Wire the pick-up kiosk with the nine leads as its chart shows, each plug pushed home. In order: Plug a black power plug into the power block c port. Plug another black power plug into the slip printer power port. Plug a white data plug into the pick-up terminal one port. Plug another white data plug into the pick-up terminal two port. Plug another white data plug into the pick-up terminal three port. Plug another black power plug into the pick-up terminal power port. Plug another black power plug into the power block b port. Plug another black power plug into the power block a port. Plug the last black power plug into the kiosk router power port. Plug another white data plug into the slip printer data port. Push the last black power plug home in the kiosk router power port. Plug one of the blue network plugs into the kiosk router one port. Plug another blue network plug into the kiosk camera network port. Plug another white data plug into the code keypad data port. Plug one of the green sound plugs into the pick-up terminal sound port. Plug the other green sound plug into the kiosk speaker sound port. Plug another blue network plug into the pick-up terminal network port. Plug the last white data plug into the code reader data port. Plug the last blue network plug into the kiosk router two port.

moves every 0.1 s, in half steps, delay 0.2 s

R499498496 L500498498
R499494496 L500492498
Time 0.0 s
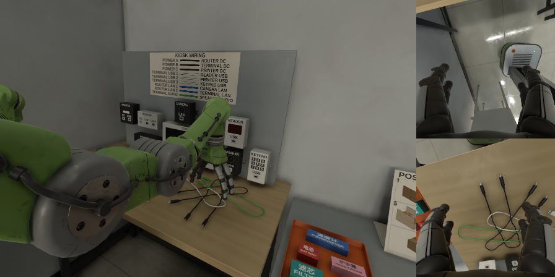C516 R510587409500600500424500565126t518426647i518574647m482574647r482426647e481540339 L351587405500600500576500435126t518574647i518426647m482426647r482574647e379552339

R499480496e500480502 L500480498e500482500
R502462498e502464502 L501464496e500466500
R502448498e502454502 L501450496e500454500
R499450496e500454502 L499448496e500454500
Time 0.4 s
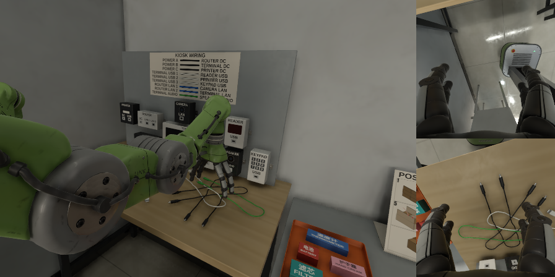C516 R510583409500600500424500566126t518426647i518574647m482574647r482426647e481536339 L351583405500600500576500435126t518574647i518426647m482426647r482574647e379548339

R499448496e500452502 L499450496e500454500
R501454496e500454500 L500454498e500456500
R501460496e502456500 L502460498e500460500
R501474496e500466500 L502474498e500472500
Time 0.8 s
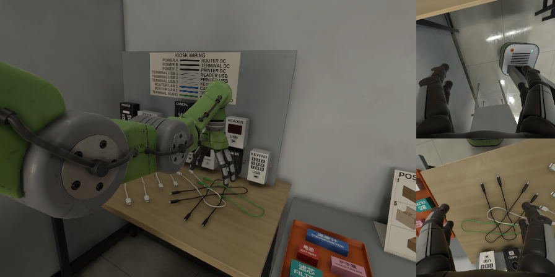C516 R509572409500600500424500565126t518426647i518574647m482574647r482426647e481527339 L351573405500600500576500435126t518574647i518426647m482426647r482574647e379538339

hold
hold
R500498498
L500496498
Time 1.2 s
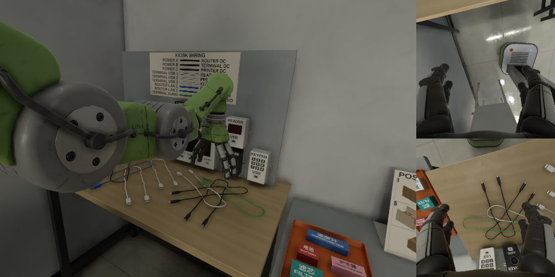C516 R510570409500600500424500565126t518426647i518574647m482574647r482426647e481523339 L351570405500600500576500435126t518574647i518426647m482426647r482574647e379535339

hold
R499498496
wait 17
R502504483t500504500i500496500m500496500r500504500 L495504507t500495500i500505500m500505500r500495500
R505512468502500500500t500510500i500490500m500490500r500510500 L491514523t500490500i500510500m500510500r500490500
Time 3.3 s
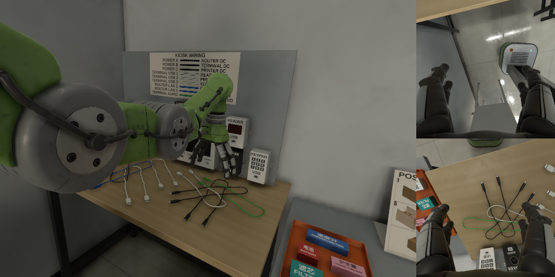C516 R510569409500600500424500566126t518426647i518574647m482574647r482426647e481522339 L351570405500600500576500435126t518574647i518426647m482426647r482574647e379534339

R509528441502500498500t500512500i500488500m500488500r500511500 L484528545t500488500i500512500m500512500r500488500
R512540417503500497500t500510500i500489500m500489500r500511500 L477538563t500490500i500511500m500511500r500489500
R515550396505500497500t500507500i500489500m500489500r500511500 L472544576t500493500i500511500m500511500r500489500e471526570
R519554385505500495500t500505500i500489500m500489500r500511500e491548445 L476546583t500495500i500511500m500511500r500489500e473526572
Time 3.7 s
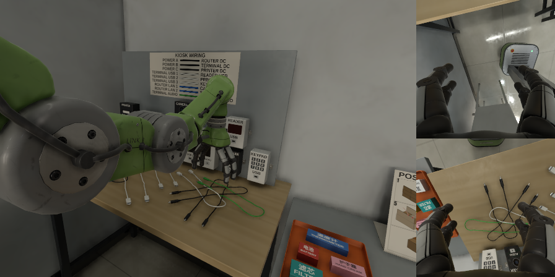C516 R511574401501600501424500566109t518437647i518563647m482563647r482437647e480533329 L349574412500600499576499435110t518563647i518437647m482437647r482563647e376539348

R518558381505500495500t500505500i500489500m500489500r500511500e490526449 L495548585t500495500i500511500m500511500r500489500e479530568
R518560381507500494500t500506500i500489500m500489500r500511500 L523544581504504501500t500494499i500511499m500511499r500489499
R519562377508500492500t500507499i500489495m500489495r500511495 L562536566502526502500t500493500i500511495m500511495r500489495
R520560381507500494500t500508500i500489491m500489491r500511491 L595526548503550503500t500492500i500512490m500512490r500488490
